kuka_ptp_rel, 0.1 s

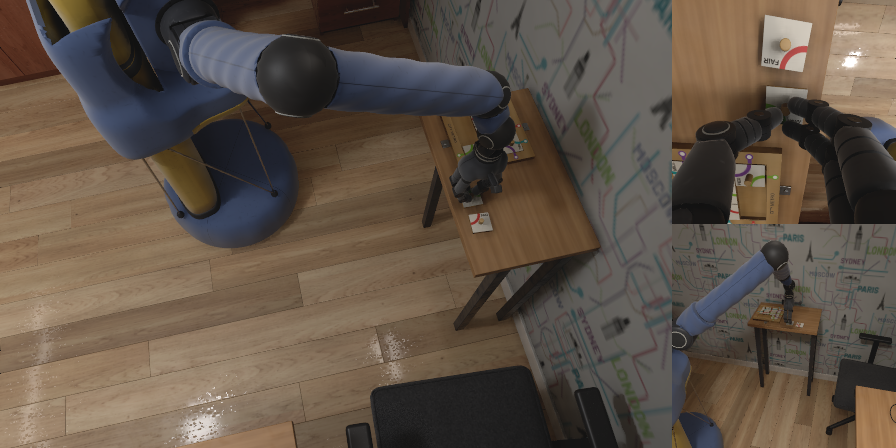R joints -8 129 -22 106 -49 28 -54, 533 -766 819, 0 0 -100, -97 26 0, 1, tips 0 -13 176, 15 13 179, -15 9 177. Torso joints 456. Base. Camera 5 -1180 1994, 14 38 -91, 89 -45 -5

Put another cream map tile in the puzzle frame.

PTP_REL {A1 0.24, A2 0.29, A3 0.65, A4 0.01, A5 -0.64, A6 0.45, A7 1.62}
GRIP(0.0)
